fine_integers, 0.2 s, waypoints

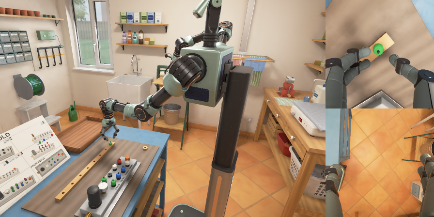R 433 -369 444, 41 -15 -90, 32 -90 29, 126, tips 0 -75 146, 12 74 147, -12 74 147. L 599 138 81, 0 0 -100, -53 -85 0, 30, tips 0 24 145, 12 -22 146, -12 -23 146. Base. Camera -192 910 745, 43 -81 -39, -88 -48 3
43263,-36893,44398,28004,5626,5574,12610,0,-7489,14558,1151,7364,14674,-1152,7364,14674,59941,13846,8065,30156,-8723,70,2990,0,2423,14523,1151,-2249,14639,-1152,-2304,14638,0,0,0

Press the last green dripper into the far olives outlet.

43307,-36930,44367,27997,5626,5566,12610,0,-7487,14560,1151,7360,14675,-1152,7360,14675,59866,13938,6705,30159,-8711,66,3027,0,2398,14526,1151,-2350,14625,-1152,-2319,14624,2,-7,-1
